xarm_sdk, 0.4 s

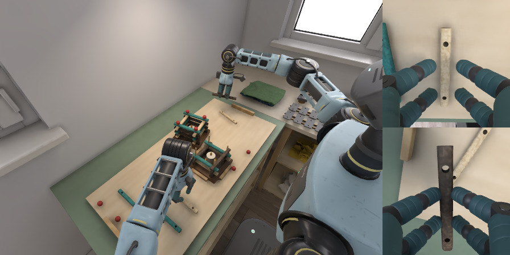R 575 -365 130, 1 0 -100, -30 95 0, 8, tips 19 -12 130, 19 12 131, -19 13 131, -19 -12 131. L 409 170 71, 0 0 -100, 1 -100 0, 20, tips 19 18 131, 19 -18 131, -19 -18 131, -19 18 131. Base. Camera 174 390 681, 47 -56 -69, -77 -64 -1
right.set_servo_cartesian([574.9, -365.0, 129.9, -179.8, 0.3, -162.6])
right.set_gripper_position(63)
right.move_thumb(18.6, -12.2, 130.2)
right.move_index(18.6, 12.3, 130.9)
right.move_middle(-18.6, 12.8, 130.9)
right.move_ring(-18.6, -11.7, 130.6)
left.set_servo_cartesian([408.8, 170.0, 70.7, -180.0, 0.1, 0.3])
left.set_gripper_position(152)
left.move_thumb(18.5, 17.9, 130.7)
left.move_index(18.6, -18.4, 131.5)
left.move_middle(-18.6, -17.9, 130.6)
left.move_ring(-18.6, 17.9, 131.1)
base.move(0.0, 0.0, 0.0)

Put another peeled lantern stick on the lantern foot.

right.set_servo_cartesian([536.8, -238.3, 156.2, -180.1, 0.0, -129.9])
right.set_gripper_position(0)
right.move_thumb(18.6, -0.9, 125.3)
right.move_index(18.6, -7.6, 121.4)
right.move_middle(-18.6, -6.3, 121.5)
right.move_ring(-18.6, 7.0, 121.5)
left.set_servo_cartesian([408.9, 170.2, 70.6, -180.0, 0.0, 0.3])
left.set_gripper_position(147)
left.move_thumb(18.5, 17.5, 130.6)
left.move_index(18.6, -18.3, 131.3)
left.move_middle(-18.6, -18.0, 130.5)
left.move_ring(-18.6, 18.0, 131.1)
